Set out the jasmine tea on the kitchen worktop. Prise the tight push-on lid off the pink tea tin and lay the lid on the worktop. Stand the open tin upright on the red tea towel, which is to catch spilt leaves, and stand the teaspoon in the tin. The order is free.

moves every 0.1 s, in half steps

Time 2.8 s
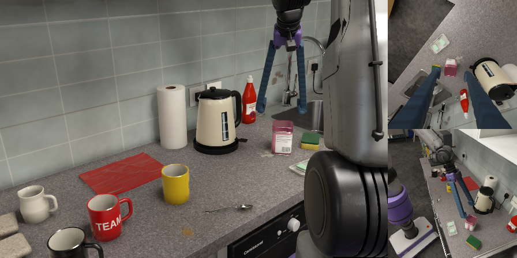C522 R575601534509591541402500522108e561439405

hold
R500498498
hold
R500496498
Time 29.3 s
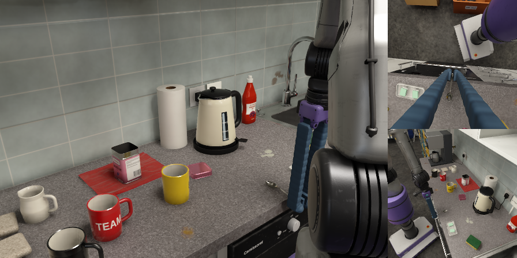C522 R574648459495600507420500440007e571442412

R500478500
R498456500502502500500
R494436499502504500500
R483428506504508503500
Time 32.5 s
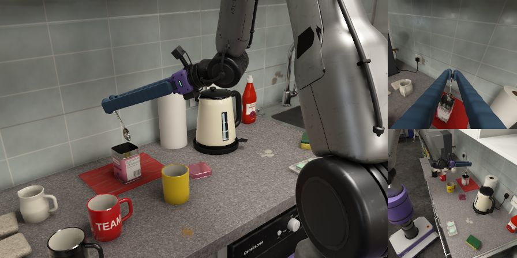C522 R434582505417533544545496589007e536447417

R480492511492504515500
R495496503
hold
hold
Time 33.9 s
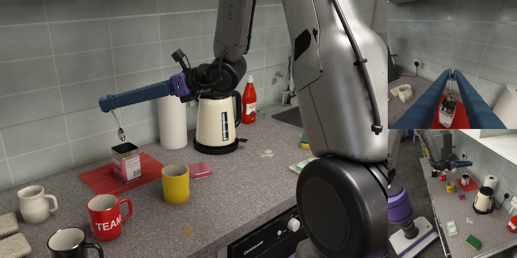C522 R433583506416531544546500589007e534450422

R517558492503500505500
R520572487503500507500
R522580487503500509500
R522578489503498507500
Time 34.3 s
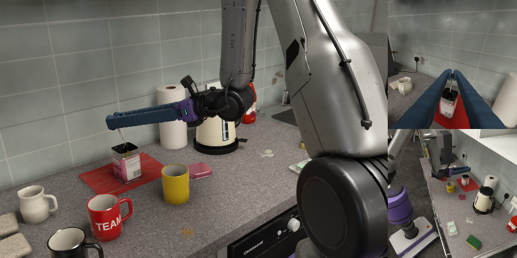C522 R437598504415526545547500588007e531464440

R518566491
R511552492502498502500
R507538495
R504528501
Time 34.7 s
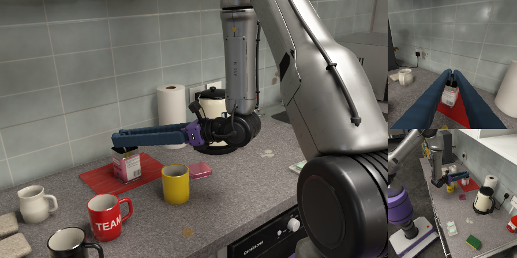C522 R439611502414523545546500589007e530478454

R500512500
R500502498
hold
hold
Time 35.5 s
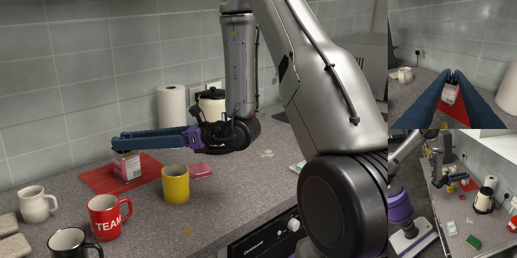C522 R439613502414524545546500589016e530479455

R500498498500500500500
hold
hold
R500494498
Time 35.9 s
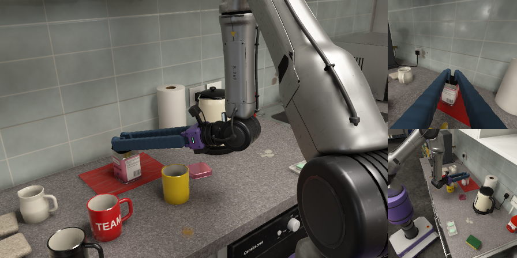C522 R439613502414524545546500589016e530480455

R507482497
R513464494500500500534
R526450486497500495500
R539442480495500491500
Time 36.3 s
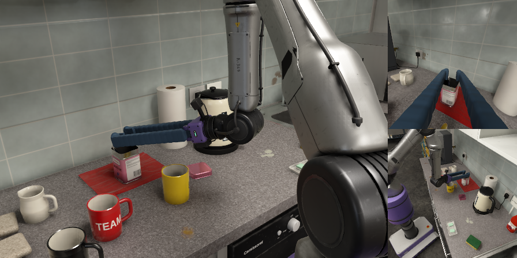C522 R442607501414525545547500589048e533472449

R548444475494500487500
R550454475492500485500
R548460475491498482500
R544464478492498485500
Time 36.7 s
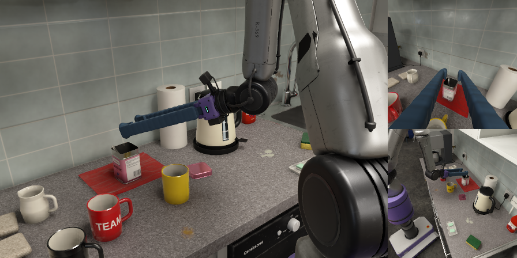C522 R452597495418537543546500589050e544452428

R535470483494500489500
R518484491495500493500
hold
hold
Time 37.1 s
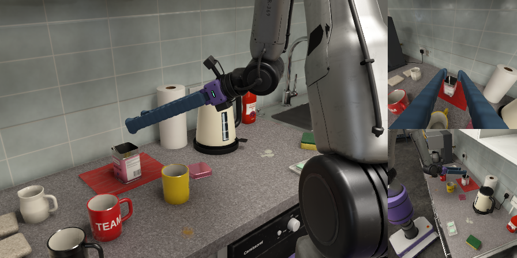C522 R457593493420543542546500589050e547445417

hold
hold
hold
hold
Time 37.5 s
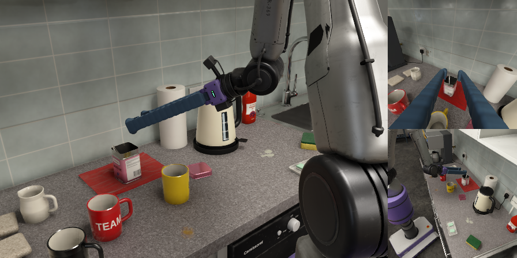C522 R457593493420543542546500589050e547445417

hold
hold
hold
hold
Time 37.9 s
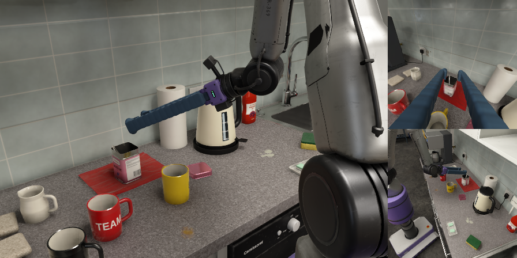C522 R457593493420543542546500589050e547445417

done
